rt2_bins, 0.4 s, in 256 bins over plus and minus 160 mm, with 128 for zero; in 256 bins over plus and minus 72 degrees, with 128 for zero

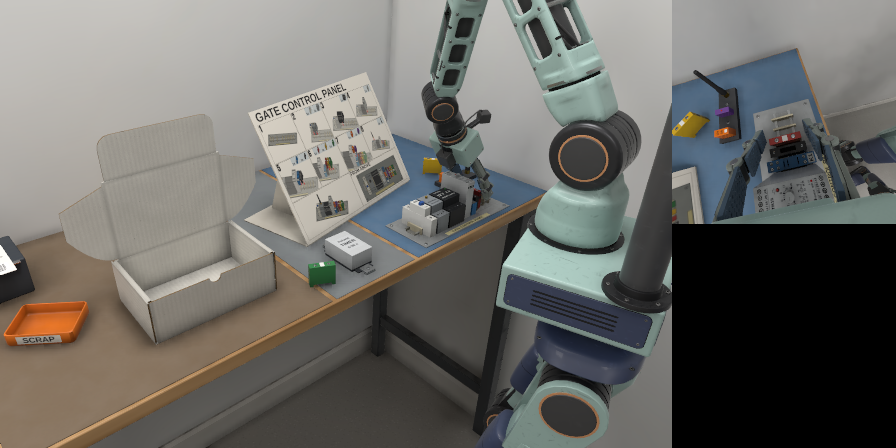R 303 -290 55, -16 -53 -84, -95 30 -1, 65. Base. Camera -66 886 617, 47 -73 -49, -84 -54 0

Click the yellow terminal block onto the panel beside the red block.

0 132 125 147 129 129 130 134 128 128 128
